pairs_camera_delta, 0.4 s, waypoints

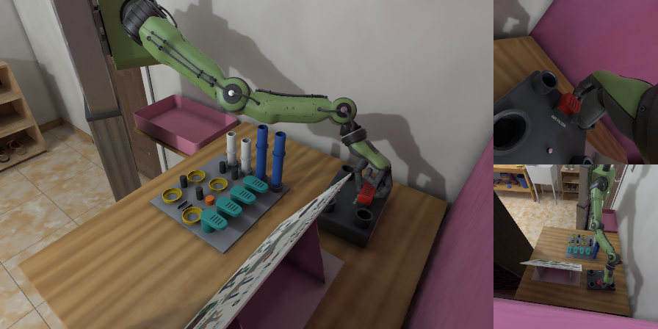R 325 70 827, -8 94 32, 83 24 -50, 26, tips 13 25 124, 24 66 125, 7 67 125, -10 43 56. Base. Camera 662, 0 -79 -61

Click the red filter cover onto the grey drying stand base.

position x=+0 y=-1 z=+0 rotation rx=-0.2 ry=-0.1 rz=-0.1 grip=+5 thumb thumb_x=+0 thumb_y=-4 thumb_z=+0 index index_x=+0 index_y=+3 index_z=+0 middle middle_x=+0 middle_y=+3 middle_z=+0 ring ring_x=+0 ring_y=+0 ring_z=+0 | base forward=+0 left=+0 turn_left=+0.0
